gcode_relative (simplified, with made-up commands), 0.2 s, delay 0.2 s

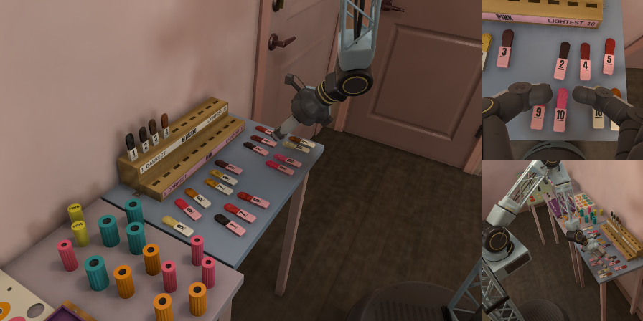R 619 -208 903, 55 -24 -80, -34 -94 4, 23, tips 0 -25 158, 30 125 157, 0 22 160, -30 124 157. Camera 582 703 1464, 13 -79 -60, -98 -19 5

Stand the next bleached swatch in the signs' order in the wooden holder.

G91 G1 X-17.3 Y-22.9 Z-14.2 A2.3 B5.7 C-0.4 S23.4
